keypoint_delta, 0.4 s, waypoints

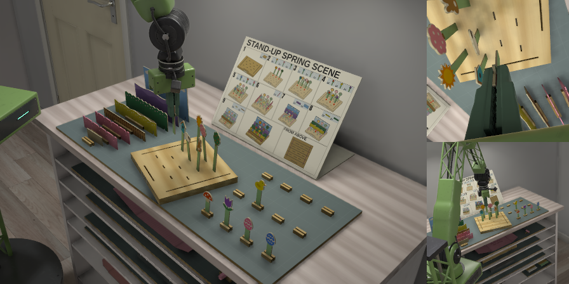R -99 643 1144, 0 100 0, -90 0 -44, 2. Base. Camera 806, 1 53 85, 100 -1 0

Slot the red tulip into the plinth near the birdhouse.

R492569508496501498504501502 B500500500
